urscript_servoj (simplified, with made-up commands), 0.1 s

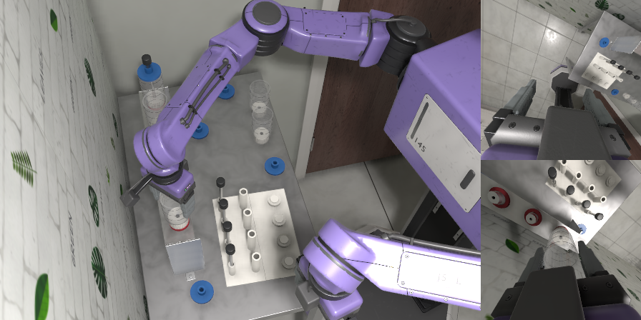R joints 101 33 77 69 -45 -106 -141, 614 -212 1033, -1 0 -100, -50 87 0, 66. L joints 147 26 46 93 -12 -97 72, 494 143 1184, 0 0 -100, 0 -100 0, 94. Torso joints 794. Base. Camera 719 317 2020, -24 -48 -85, -90 44 0
right: servoj([1.7679, 0.5771, 1.3430, 1.2121, -0.7845, -1.8484, -2.4666])
right: rq_move(76)
left: servoj([2.5631, 0.4576, 0.8006, 1.6285, -0.2037, -1.6935, 1.2585])
left: rq_move(0)
set_torso([0.794])
set_base([0.000, 0.000, 0.0000])

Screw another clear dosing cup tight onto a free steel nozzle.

right: servoj([1.7448, 0.5802, 1.3817, 1.2114, -0.8015, -1.8737, -2.7286])
right: rq_move(109)
set_base([0.000, 0.000, 0.0001])
